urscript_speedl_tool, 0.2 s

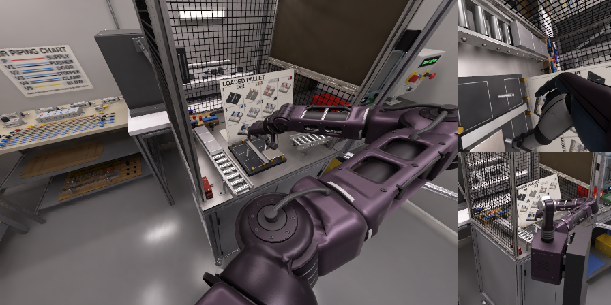R 118 394 493, 22 91 35, -84 0 54, 47, tips 13 -2 104, 12 80 106, 5 37 62, -8 33 55, -17 33 50. Base. Head -60 43. Camera 513, 0 68 73, 100 0 0

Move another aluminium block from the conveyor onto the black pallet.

speedl(in_tool([0.035, 0.090, -0.018, -0.26, 0.03, -0.69]), a=5)
rq_move(105)
set_thumb([0.000, 0.000, 0.000])
set_index([0.000, 0.000, 0.000])
set_middle([0.000, 0.000, 0.000])
set_ring([0.000, 0.000, 0.000])
set_little([0.000, 0.000, 0.000])
set_base([0.000, 0.000, 0.00])
set_head([0.00, 0.00])
